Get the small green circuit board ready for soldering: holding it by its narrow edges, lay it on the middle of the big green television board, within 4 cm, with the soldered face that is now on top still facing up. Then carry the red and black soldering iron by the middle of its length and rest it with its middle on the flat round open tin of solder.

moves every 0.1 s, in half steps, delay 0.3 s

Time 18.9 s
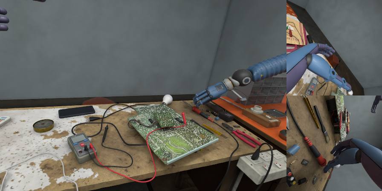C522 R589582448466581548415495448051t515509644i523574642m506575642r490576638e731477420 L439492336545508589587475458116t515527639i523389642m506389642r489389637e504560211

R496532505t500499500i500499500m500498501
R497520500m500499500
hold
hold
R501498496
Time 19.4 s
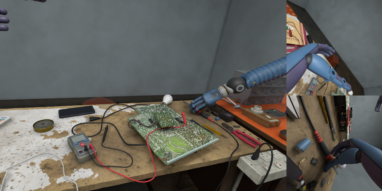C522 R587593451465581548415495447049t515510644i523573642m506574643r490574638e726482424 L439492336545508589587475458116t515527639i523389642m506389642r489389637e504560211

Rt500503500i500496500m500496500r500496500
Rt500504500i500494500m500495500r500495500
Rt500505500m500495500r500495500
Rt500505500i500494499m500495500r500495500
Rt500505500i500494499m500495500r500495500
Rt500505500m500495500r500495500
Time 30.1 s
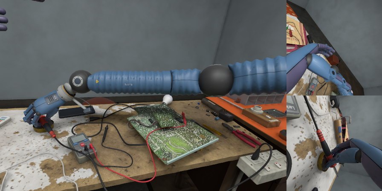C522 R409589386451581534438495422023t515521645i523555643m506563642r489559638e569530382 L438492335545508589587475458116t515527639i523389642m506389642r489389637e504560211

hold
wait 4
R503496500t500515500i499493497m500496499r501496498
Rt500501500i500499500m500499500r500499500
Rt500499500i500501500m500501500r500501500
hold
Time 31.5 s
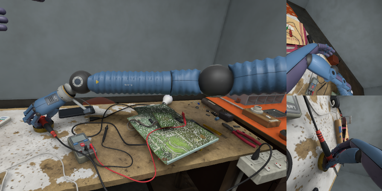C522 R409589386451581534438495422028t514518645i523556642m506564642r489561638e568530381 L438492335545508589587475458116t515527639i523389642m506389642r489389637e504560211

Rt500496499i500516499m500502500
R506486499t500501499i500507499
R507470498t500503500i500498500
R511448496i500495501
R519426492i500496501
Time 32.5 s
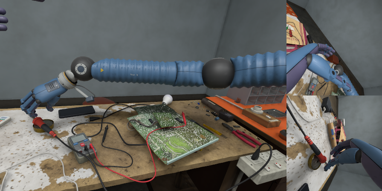C522 R413574383451580534438495422042t515513644i523570642m506570642r489571638e573525389 L438492335545508589587475458116t515527639i523389642m506389642r489389637e504560211

R526448483
R517468488
hold
hold
hold
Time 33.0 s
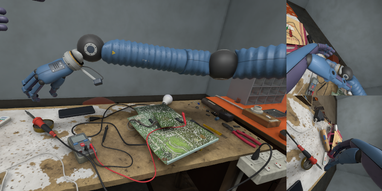C522 R421556378451580534438495422042t515513644i523570642m506570642r489571638e580518400 L438492336545508589587475458116t515527639i523389642m506389642r489389637e504560211

R503496500
hold
hold
hold
hold
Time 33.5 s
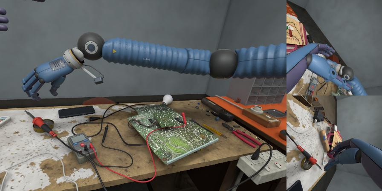C522 R421556377451581534438495422042t515513644i523570642m506570642r489571638e580518400 L438492336545508589587475458116t515527639i523389642m506389642r489389637e504560211

hold
hold
hold
hold
hold
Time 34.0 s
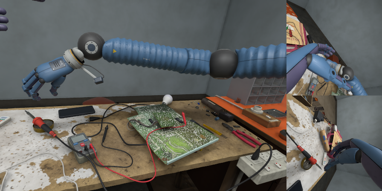C522 R421556378451580534438495422042t515513644i523570642m506570642r489571638e580518400 L438492336545508589587475458116t515527639i523389642m506389642r489389637e504560211

done
